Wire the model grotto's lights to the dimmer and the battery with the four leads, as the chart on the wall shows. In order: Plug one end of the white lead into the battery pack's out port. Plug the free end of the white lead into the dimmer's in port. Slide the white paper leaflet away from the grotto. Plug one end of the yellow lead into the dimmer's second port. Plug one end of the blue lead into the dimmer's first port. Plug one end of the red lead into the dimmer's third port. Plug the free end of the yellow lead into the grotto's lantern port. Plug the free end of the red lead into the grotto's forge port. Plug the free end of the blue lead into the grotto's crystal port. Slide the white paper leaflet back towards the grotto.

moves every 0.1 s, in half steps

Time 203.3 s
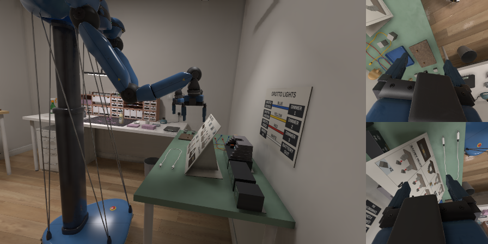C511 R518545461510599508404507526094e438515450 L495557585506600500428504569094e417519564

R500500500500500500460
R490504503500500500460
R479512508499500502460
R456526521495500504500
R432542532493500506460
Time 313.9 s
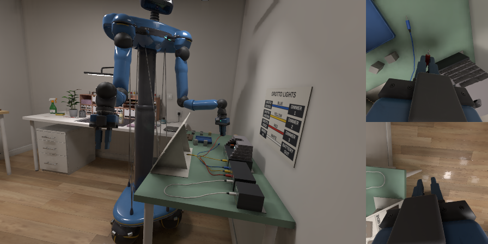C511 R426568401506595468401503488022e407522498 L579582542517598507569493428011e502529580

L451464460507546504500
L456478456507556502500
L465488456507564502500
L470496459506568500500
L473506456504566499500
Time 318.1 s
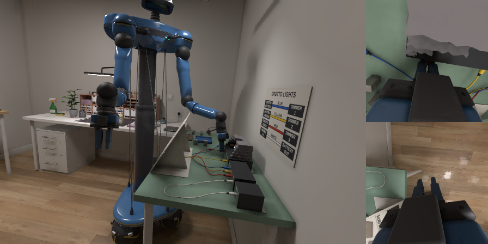C511 R427569401506595468401502488022e407522498 L574603513515599498486500401011e510527570

hold
L496498501500500500515
L496498501501500502511
hold
hold
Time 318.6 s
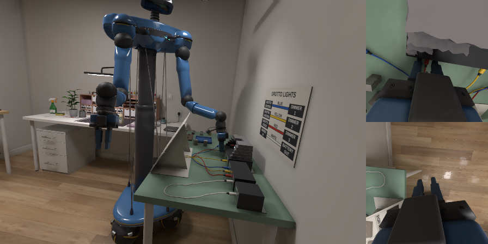C511 R426568401506595468401503488022e407522498 L574603513515599498486500401026e510527569

hold
hold
L500496500
L498488499
L494472500
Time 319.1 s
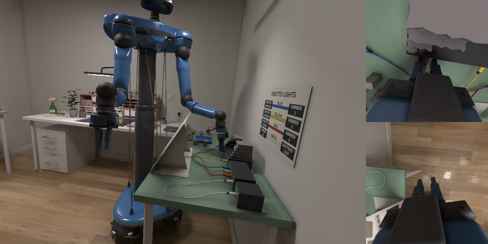C511 R426569401506595468401503488022e407522498 L573601513514599498486500401022e510527570

L489452505
L485444521499488498500
L484448540501468498500
L489458557502452499500
L494472568500444500500
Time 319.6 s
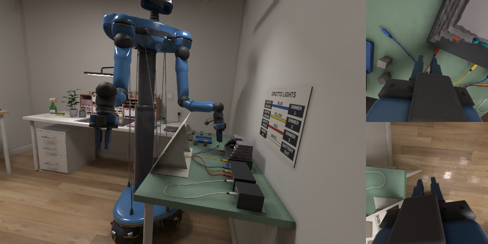C511 R426569401506595468401503488022e407522498 L570588520516599501507500400022e504529576

L502486572500442500500
L508498573501440502500
L512508570499438504500
L513518569499440504500
L517526568499446502500
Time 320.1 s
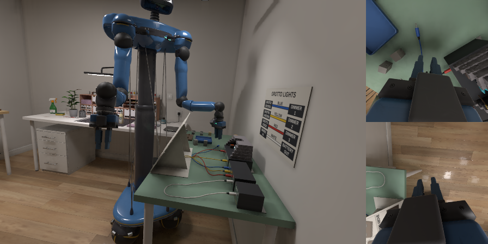C511 R426568401506595468401503488022e407522498 L573589542510599508564500423022e500529581

L519536567499452502500
L518542562499460502500
L514540550498470501500
L510532537498480501500
L507522523500488500500
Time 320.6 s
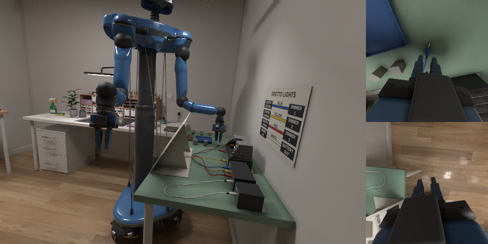C511 R426568401506595468401503488022e407522498 L576599555505600508583500444022e501529582

L504512513
hold
L500500500500500500500
hold
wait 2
L502508499
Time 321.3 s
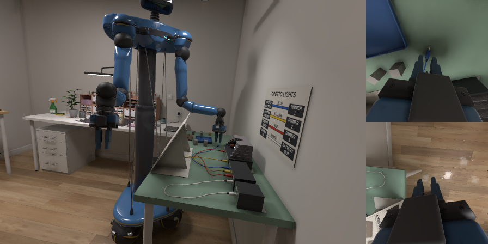C511 R426568401506595468401503488022e407522498 L577601556505599509584500446022e501529582

L503518497
L501530498
L502538499
L500534500
L500522500500500500478
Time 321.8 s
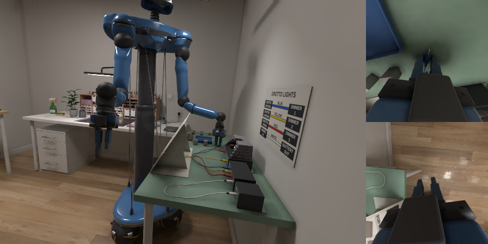C511 R426569401506595468401503488022e407522498 L577609556505599509584500446022e504529581

L500510500
hold
L500500500
hold
hold
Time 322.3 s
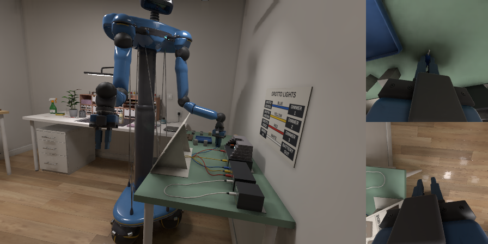C511 R426568401506595468401503488022e407522498 L577610556505599509584500446011e504529581

hold
hold
L498492499
L495482495
L490468488
L487454483
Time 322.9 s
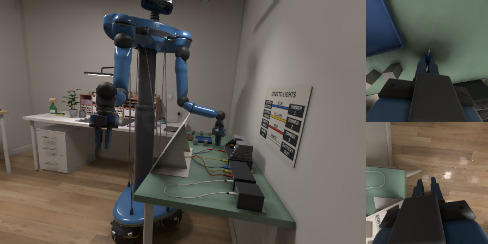C511 R426568401506595468401503488022e407522498 L576606554505599509584500446011e502529582

L491438476500502500500
L499426469500504500500
L506422461500506500500
L510426454502510499500
L504438443502514499500
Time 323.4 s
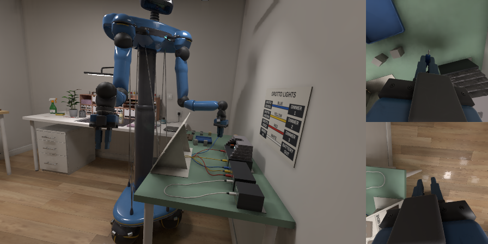C511 R426568401506594468401503488022e407522498 L576587545507599509581500442011e503529580

L498452434502518499500
L485470427502524499500
L476486424500530500500
L472500425500534500500
L473510427500536500500
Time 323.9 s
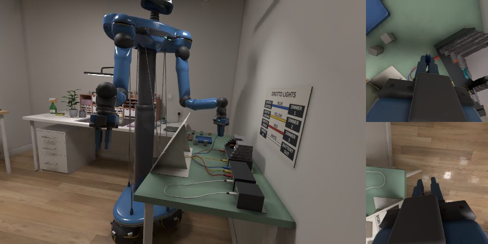C511 R426569401506595468401502488022e407522498 L572580525510599509565500424011e507528574

L473518429500536500500
L474522430498538501500
L478524431498542501500
L481526435499546502500
L487528441499552502500
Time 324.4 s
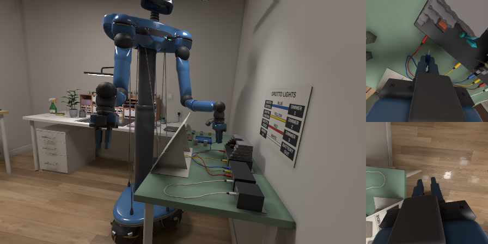C511 R426568401506595468401503488022e407522498 L566586506512599505531501405011e509526566

L491532446499556502500
L497538453499554502500
L501544460499546504500
L505550474499528502500
L507550488498512501500
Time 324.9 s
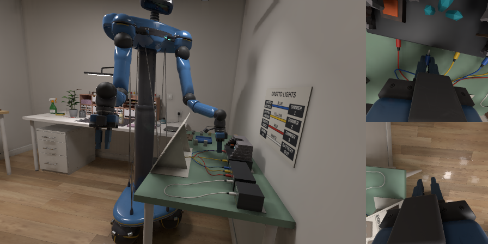C511 R426569401506595468401503488022e407522498 L565599494510600499487501401011e514523558

L505538496
L504522501499502498500
L501510502
hold
hold
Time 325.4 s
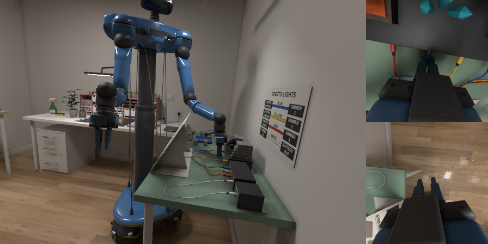C511 R426568401506595468401503488022e407522498 L566604494511599499486500401011e515522557

hold
hold
L504498499
L508498500
L510498499
L510498499
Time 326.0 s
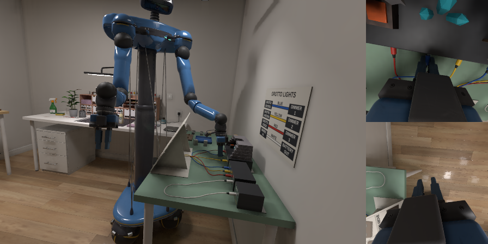C511 R426568401506595468401503488022e407522498 L568604494510599499486500401011e516522556

L510498499
L510500499
L510500499
L512500499
L514500498
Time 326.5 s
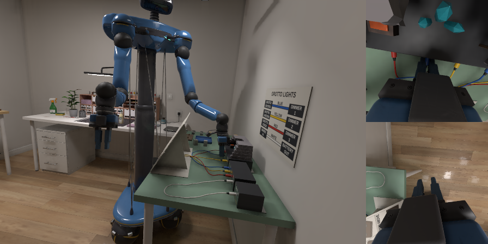C511 R426568401506594468401503488022e407522498 L569603493510599499486500401011e517521555

L514500498
L516500498
L520500496
L522500496
L522500496
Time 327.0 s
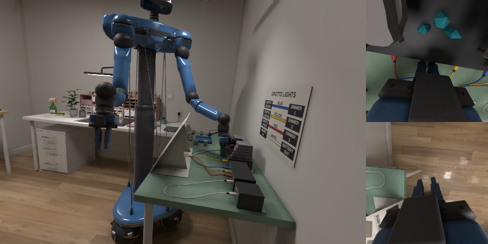C511 R426568401507594468401503488022e407522498 L571603493509600499485501401011e519520553

L520500496
L520500496
hold
hold
L508500498
L496500499
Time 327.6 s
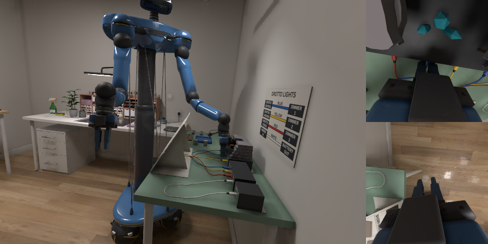C511 R425569401507594468401503488022e407522498 L571603493509600499485501401011e519520553

L494500502
hold
hold
hold
L498498501500500500500 B500500500
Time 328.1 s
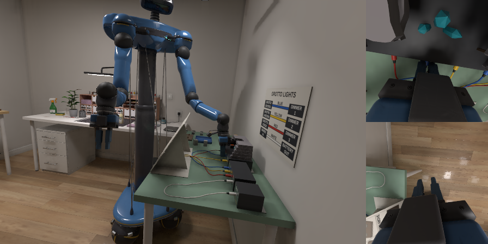C511 R426569401506595468401503488022e407522498 L571604493511599499486500401011e518521554

hold
hold
hold
L498498501500500500514
L498498501500500500511
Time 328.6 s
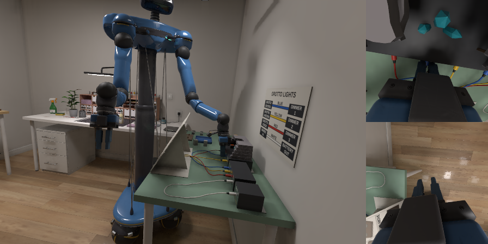C511 R427568401506595468401502488022e407522498 L571604493511599499486500401011e518521554

hold
hold
hold
L498490501
L494478502
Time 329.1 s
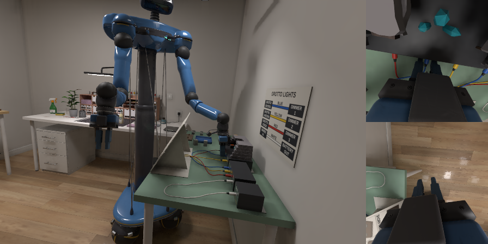C511 R426569401506595468401503488022e407522498 L570602493511599499486500401022e518521555

L492458500499500502500
L487438498499504502500
L475432493493512506500
L463436486489520512532
L451440483484530515500
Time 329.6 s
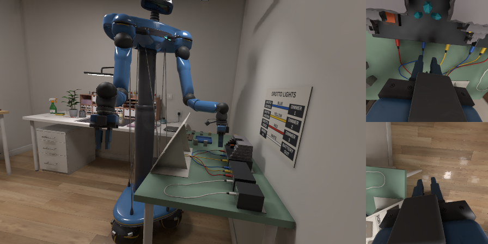C511 R426569401506595468401503488022e407522498 L564586491504600491475492404022e514524560

L441440477478540517500
L434440479473544516500
L430434482473548514500
L430430487470550513500
L427426492468552511500
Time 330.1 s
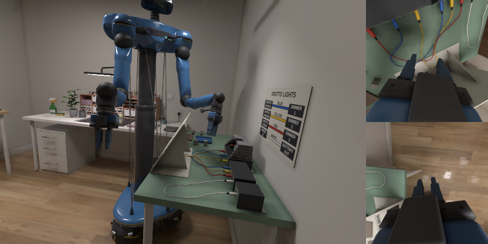C511 R426569401506595468401503488022e407522498 L545568486483594469440465428054e509526567

L425422499467552507500
L424418505466554505500
L422416512466556504500
L422416518465556500500
L425424521464552498500
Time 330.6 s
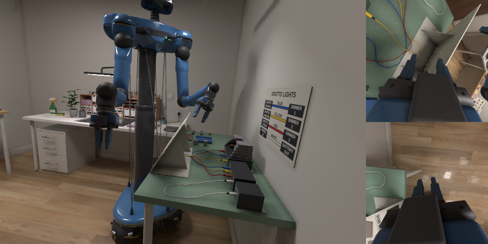C511 R426569401506595468401503488022e407522498 L525545489462581455416450481054e503528574

L429438522468548499500
L442462515477536498500
L457488502485522498500
L474504495492510500500
L488508493
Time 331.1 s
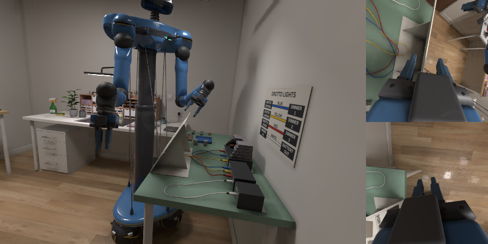C511 R426568401506595468401503488022e407522498 L513540491453574452414450508054e499529579

L495506495
hold
L500500500
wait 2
L497504497
L494508493
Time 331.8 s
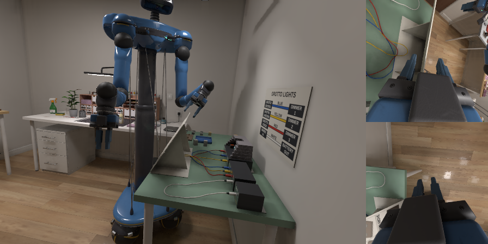C511 R426568401506595468401503488022e407522498 L512540490452574452414450508054e499529579

L488518489
L485526484
L482532480
L479536477
L479534479
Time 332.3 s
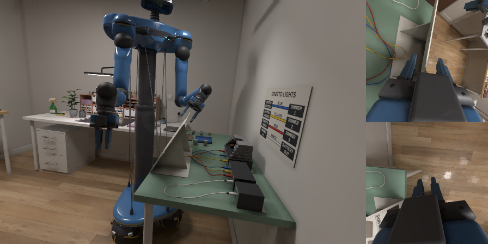C511 R426568401506595468401503488022e407522498 L508548485452574453414450509054e498529579

L482530482
L488520487
L491512492500500500460
L495504497500500500460
L500500500500500500460
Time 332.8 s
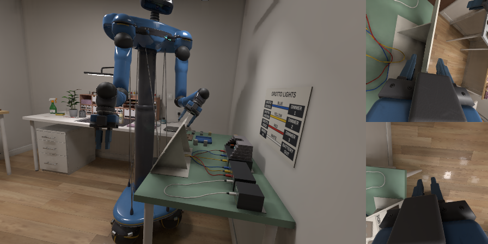C511 R426569401506595468401503488022e407522498 L505553482452574453414450509049e498529579

L501498502500500500460
L500500500500500500466
L500500500
hold
L500500500500500500500
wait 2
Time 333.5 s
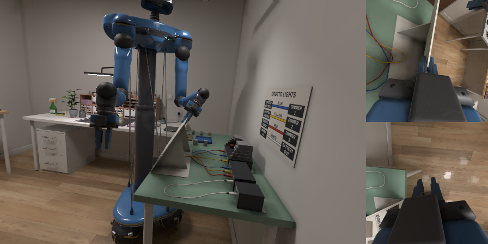C511 R426568401506595468401503488022e407522498 L505553482452574453414450509007e498529579

L506500500
L512500499
L522500498
L530500498
L539500497
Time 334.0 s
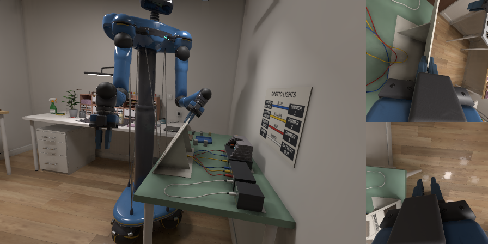C511 R426568401506595468401503488022e407522498 L508553482452574453414450509007e499529577

L541500497
L543500496
L543500498
L541500499
L541500497
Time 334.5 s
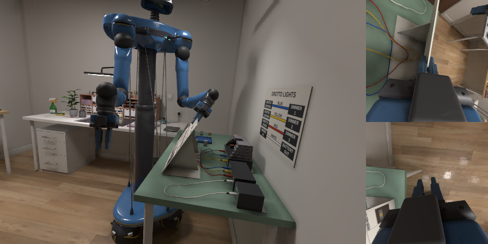C511 R426568401506595468401503488022e407522498 L519553481452574452414450509007e504528572

L543500496
L543500496
L541500497
L541500497
L541500497
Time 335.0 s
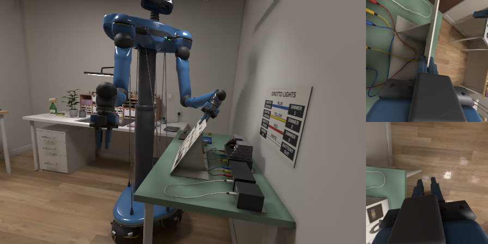C511 R426568401506594468401503488022e407522498 L531553480451574453414449509007e509526568

L536500496
L526500497
L516500499
hold
hold
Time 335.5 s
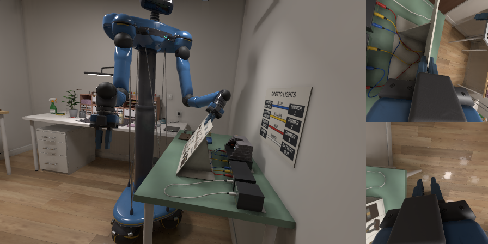C511 R426569401506595468401503488022e407522498 L537553479452574453414450509007e513525565

L500500500
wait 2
L503500503
L505500509500498500500
L504500515500494500500
L504500522500494500500
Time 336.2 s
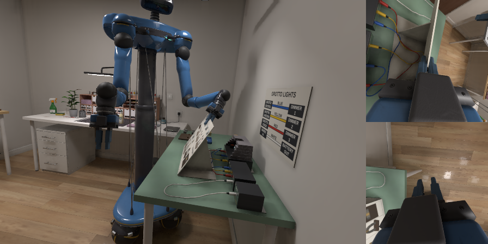C511 R426569401506595468401503488022e407522498 L538553482453574451414450507007e512526567

L504500520500496500500
L501500512500496500500
L502500506
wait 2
L500500500500500500533
hold
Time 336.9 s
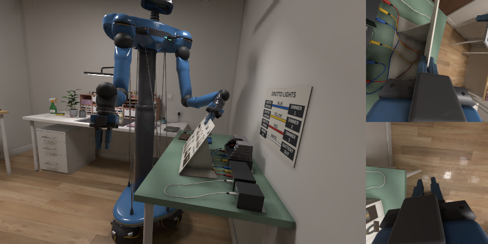C511 R426569401506595468401503488022e407522498 L539553484454574450414450505007e511527569

hold
hold
hold
hold
hold
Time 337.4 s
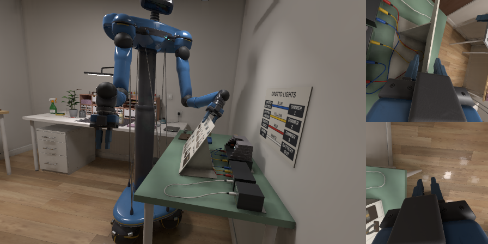C511 R426569401506595468401503488022e407522498 L539553484454574450414450505040e511527569

hold
R500500500500500500540 L500498500
R500500500500500500540 L504490501
R500498500500500500540 L511480501500500500540
R500498500500500500540 L520464498500500500540
R500500500500500500540 L530450498500500500540
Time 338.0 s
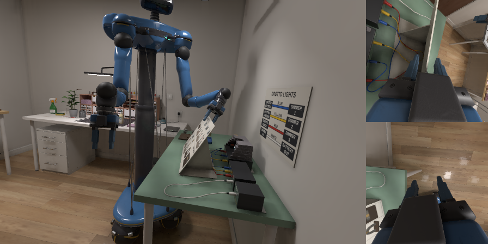C511 R426568401506595468401503488050e407522498 L540550484454574450414450505041e513526567

R500500500500500500537 L534442496500500500540
L530446498500500500531
L523458500
L515474500
L506488500
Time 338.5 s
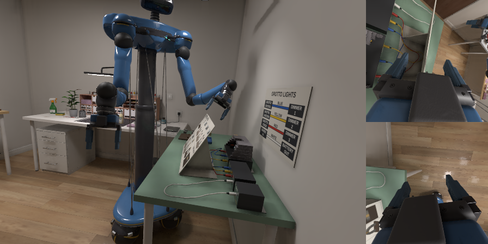C511 R427568401506595468401503488094e407522498 L548536483454574450413450505094e520523562

hold
hold
L500500500
hold
hold
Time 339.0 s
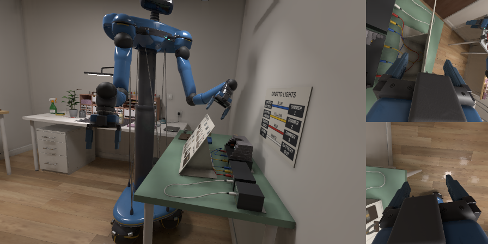C511 R426568401506595468401503488094e407522498 L548536483454574450414450505094e520523562

hold
hold
hold
hold
hold
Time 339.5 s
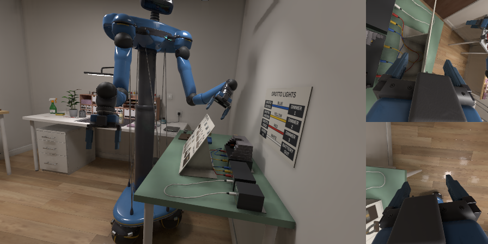C511 R426568401506595468401503488094e407522498 L548536483454574450414450505094e520523562

done
